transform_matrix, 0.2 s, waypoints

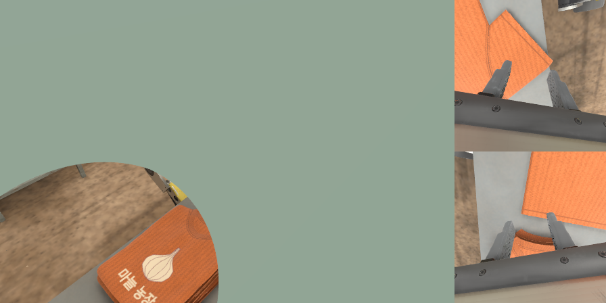R 474 -225 141, 0 0 -100, 91 42 0, 50. L 376 212 131, 0 0 -100, -91 42 0, 56. Base. Camera 1041 -764 750, -58 60 -56, 75 66 -8
right matrix: -0.419 0.908 -0.002 0.474 0.908 0.419 0.002 -0.225 0.003 -0.001 -1.000 0.141; gripper: 0.050
left matrix: -0.421 -0.907 0.000 0.376 -0.907 0.421 0.000 0.212 0.000 0.000 -1.000 0.131; gripper: 0.056
base: 0.000 0.000 0.000

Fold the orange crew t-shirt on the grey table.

right matrix: -0.289 0.957 -0.002 0.477 0.957 0.289 0.002 -0.233 0.003 -0.001 -1.000 0.113
left matrix: -0.299 -0.954 0.000 0.376 -0.954 0.299 0.000 0.219 0.000 0.000 -1.000 0.106
